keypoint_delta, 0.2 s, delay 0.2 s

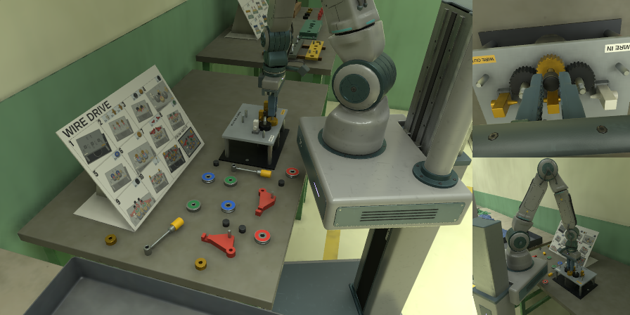R 107 538 1002, 0 100 0, -30 0 -95, 16. Base. Camera 677, -1 58 81, 100 1 0

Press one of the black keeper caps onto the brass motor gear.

R501501499494501485504501517 B500500500
